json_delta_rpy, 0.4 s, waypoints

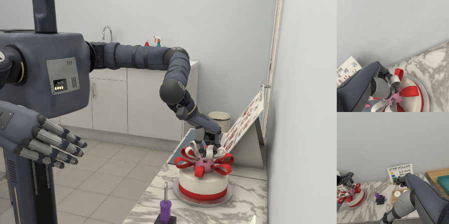R 480 -342 321, 7 76 -64, 100 -9 0, 96, tips 15 -12 123, 21 106 124, 4 106 125, -13 107 122, -28 104 102. L 620 86 161, -1 10 -100, -84 -54 -4, 1, tips 15 -36 125, 16 -60 126, 7 -44 69, -10 -41 62, -21 -39 56. Base. Camera 928 -715 545, -47 84 -29, 87 49 2

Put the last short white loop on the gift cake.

{"right": {"position": {"x": 0.1, "y": -0.3, "z": -0.2}, "thumb": {"thumb_x": -0.1, "thumb_y": 0.1, "thumb_z": 0.0}, "index": {"index_x": 0.0, "index_y": -0.1, "index_z": 0.0}, "middle": {"middle_x": 0.0, "middle_y": -0.1, "middle_z": 0.0}, "ring": {"ring_x": 0.0, "ring_y": -0.1, "ring_z": 0.0}}, "left": {"position": {"x": -2.2, "y": 3.1, "z": -3.4}, "rotation": {"roll": -0.6, "pitch": -1.5, "yaw": -0.5}, "grip": 0.00, "thumb": {"thumb_x": 0.5, "thumb_y": -4.1, "thumb_z": -1.0}, "index": {"index_x": 0.4, "index_y": 3.8, "index_z": -1.0}, "middle": {"middle_x": -0.1, "middle_y": 0.1, "middle_z": -0.2}, "ring": {"ring_x": -0.1, "ring_y": -0.2, "ring_z": 0.0}, "little": {"little_x": 0.3, "little_y": 0.0, "little_z": -0.1}}, "base": {"forward": 0.0, "left": 0.1, "turn_left": 0.0}}
